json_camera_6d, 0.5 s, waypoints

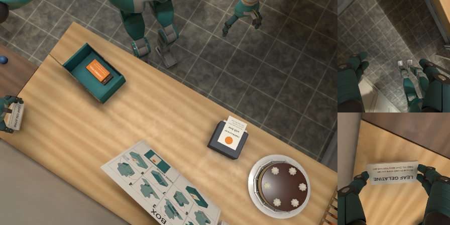R -623 12 1074, -4 20 98, 12 -97 21, 104, tips 0 -63 146, 12 58 147, -12 58 147. L 283 -330 1047, 5 38 93, -95 31 -7, 114, tips 0 66 145, 12 -65 147, -12 -65 146. Base. Camera 1105, -1 -21 -98
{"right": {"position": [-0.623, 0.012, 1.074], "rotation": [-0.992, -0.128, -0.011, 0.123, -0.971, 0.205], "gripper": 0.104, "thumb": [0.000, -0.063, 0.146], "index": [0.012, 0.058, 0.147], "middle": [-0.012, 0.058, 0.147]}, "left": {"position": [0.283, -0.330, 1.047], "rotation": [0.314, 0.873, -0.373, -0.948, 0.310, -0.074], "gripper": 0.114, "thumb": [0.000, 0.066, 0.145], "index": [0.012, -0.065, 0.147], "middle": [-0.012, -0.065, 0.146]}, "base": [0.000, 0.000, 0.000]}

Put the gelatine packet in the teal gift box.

{"right": {"position": [-0.566, -0.178, 1.069], "rotation": [-0.991, -0.134, -0.003, 0.131, -0.972, 0.197], "gripper": 0.089, "thumb": [0.000, -0.049, 0.147], "index": [0.012, 0.046, 0.147], "middle": [-0.012, 0.048, 0.148]}, "left": {"position": [0.283, -0.331, 1.048], "rotation": [0.315, 0.873, -0.372, -0.948, 0.310, -0.074], "gripper": 0.115, "thumb": [0.000, 0.067, 0.146], "index": [0.012, -0.065, 0.147], "middle": [-0.012, -0.065, 0.146]}, "base": [0.000, 0.000, 0.000]}
